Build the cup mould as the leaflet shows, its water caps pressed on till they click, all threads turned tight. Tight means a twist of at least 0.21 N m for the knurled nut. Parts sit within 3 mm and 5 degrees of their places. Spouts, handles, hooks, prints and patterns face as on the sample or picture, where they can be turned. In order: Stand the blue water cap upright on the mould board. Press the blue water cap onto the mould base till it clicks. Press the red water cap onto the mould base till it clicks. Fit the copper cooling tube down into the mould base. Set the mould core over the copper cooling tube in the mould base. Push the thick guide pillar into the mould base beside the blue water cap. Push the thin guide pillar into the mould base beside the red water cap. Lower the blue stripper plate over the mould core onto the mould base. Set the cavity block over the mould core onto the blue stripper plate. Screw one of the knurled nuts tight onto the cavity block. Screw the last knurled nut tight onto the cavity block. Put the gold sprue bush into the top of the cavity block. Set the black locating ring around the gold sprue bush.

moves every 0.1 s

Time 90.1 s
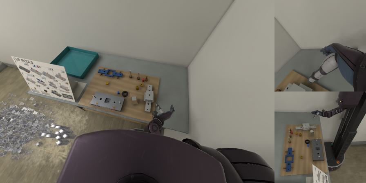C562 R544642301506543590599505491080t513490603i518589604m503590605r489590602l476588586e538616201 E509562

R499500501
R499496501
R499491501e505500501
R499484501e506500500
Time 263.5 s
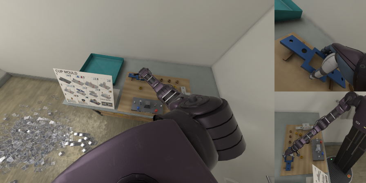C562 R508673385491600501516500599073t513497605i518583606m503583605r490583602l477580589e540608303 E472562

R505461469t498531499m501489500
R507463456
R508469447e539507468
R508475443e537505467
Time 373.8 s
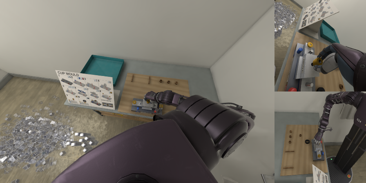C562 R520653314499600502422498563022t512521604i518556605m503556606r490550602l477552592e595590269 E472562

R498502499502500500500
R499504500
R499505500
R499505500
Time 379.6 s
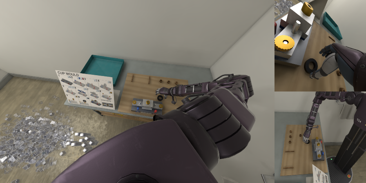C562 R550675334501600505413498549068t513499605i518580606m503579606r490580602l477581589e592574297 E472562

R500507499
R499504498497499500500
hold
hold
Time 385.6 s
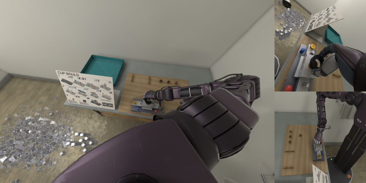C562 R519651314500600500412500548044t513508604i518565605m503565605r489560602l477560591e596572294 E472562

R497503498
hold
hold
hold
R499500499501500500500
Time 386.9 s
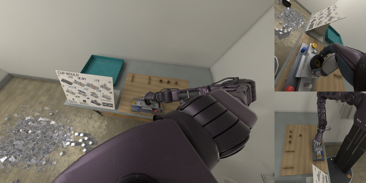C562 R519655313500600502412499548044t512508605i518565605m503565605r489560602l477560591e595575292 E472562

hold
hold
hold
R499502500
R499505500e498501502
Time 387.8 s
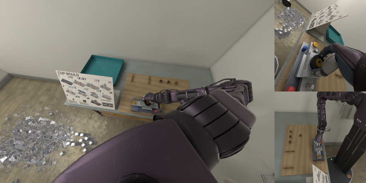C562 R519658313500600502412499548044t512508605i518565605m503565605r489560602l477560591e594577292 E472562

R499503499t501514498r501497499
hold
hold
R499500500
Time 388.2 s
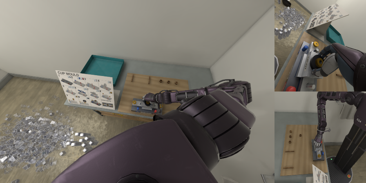C562 R519659313500600502412499548044t513508604i518565605m503565605r490560602l477560591e594578292 E472562

hold
hold
R499500499t500510500i499495500m500497500r500499500
Rt500503500i500498500m500499500
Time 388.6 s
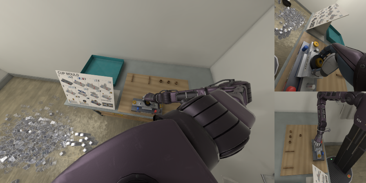C562 R519659313500600502412499548044t513508604i518565605m503565606r490560602l477560591e594578292 E472562

Rt500499500i500501500m500501500r500501500l500501500
Rt500497500i500503500m500503500r500503500l500504500
Rt500495500i500505500m500505500r500505500l500506500
Rt500490500i500512500m500512500r500518500l500517499
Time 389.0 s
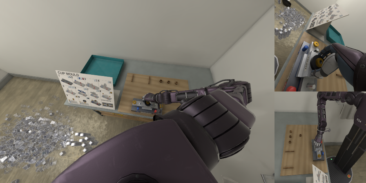C562 R519659313500600502412499548050t513505604i518568606m503568606r490563602l477564592e594578292 E472562

Rt500495500i500510500m500510500r500516500l500514499
Rl500509499
Rl500503499
Rt500501500
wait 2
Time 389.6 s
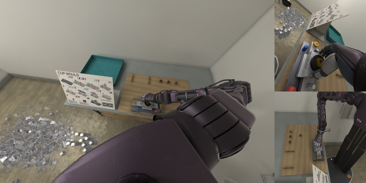C562 R519659313500600502412499548064t513500604i518578606m503578606r490578602l477579590e594578292 E472562

R499494500t500496500i500504500m500504500r500504500l500504498
R499487500
R501478498501502502500
R506472496502503504500t500499500l500501500
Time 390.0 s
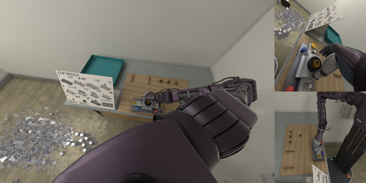C562 R519653313498600503413497550072t513497604i518582606m503581606r490582602l477582589e595574292 E472562

R515469491503505506500
R523470488504506507500e513450504
R528475484505507507500
R528481483505506508500
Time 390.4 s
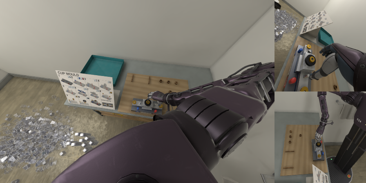C562 R529642309490599509418487556072t513497604i518582606m503582606r490582602l477582589e600557294 E472562

R526485482504505508500
R527489483504505508500
R527492484504504506500
R522496487503503504500
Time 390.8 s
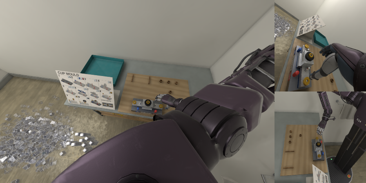C562 R539638302481597516424476560072t513497604i518582606m503582606r490582602l477582589e597545300 E472562

R515499491501502502500
R508501495
R502501498
R499500500501500500500
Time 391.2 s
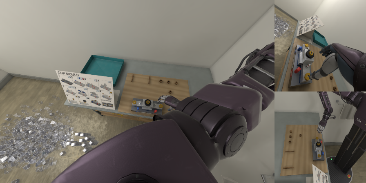C562 R542638301480597516425474561072t513497604i518582606m503582606r490582602l477582589e597545301 E472562

hold
hold
hold
hold
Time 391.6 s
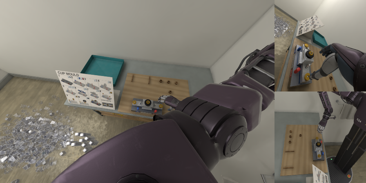C562 R542638301480596517425474560072t513497604i518582606m503582606r490582602l477582589e597545300 E472562

hold
hold
hold
hold
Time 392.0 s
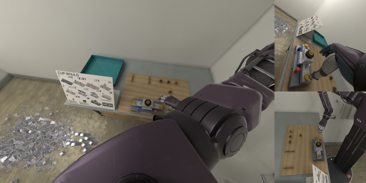C562 R542638301480596517425474560072t513497604i518582606m503582606r490582602l477582589e597545300 E472562

done
